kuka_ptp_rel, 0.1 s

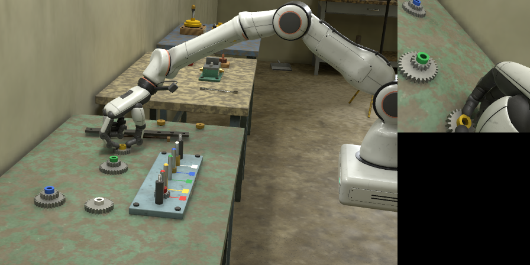R joints 5 52 67 34 49 -84, 831 58 10, 0 9 -100, 79 61 5, 6, tips 24 47 154, 25 86 157, 9 62 105, -14 57 94, -31 55 84. Torso joints 497. Base. Camera 272 1616 628, 19 -93 -32, -97 -22 5

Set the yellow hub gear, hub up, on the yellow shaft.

PTP_REL {A1 0.00, A2 -0.05, A3 0.06, A4 0.03, A5 -0.02, A6 -0.03}
GRIP(0.0)
SET_thumb({thumb_x 0.5, thumb_y 4.1, thumb_z -1.8})
SET_index({index_x 0.6, index_y -3.6, index_z -2.2})
SET_little({little_x -0.1, little_y 0.1, little_z -1.0})
